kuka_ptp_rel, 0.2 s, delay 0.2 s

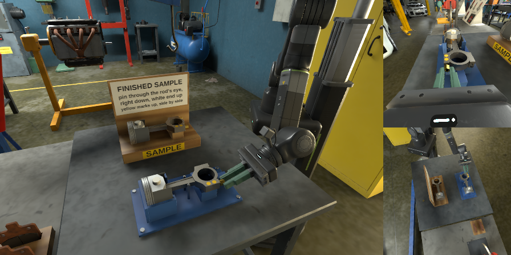R joints -79 57 97 -117 53 -28, 311 596 55, 82 44 -37, 49 -87 5, 12. Torso joints 418. Base. Camera 350 1003 465, 12 -85 -52, -99 -14 1

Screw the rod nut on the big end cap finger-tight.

PTP_REL {A1 2.90, A2 0.45, A3 1.20, A4 -11.49, A5 2.02, A6 22.12}
GRIP(27.3)
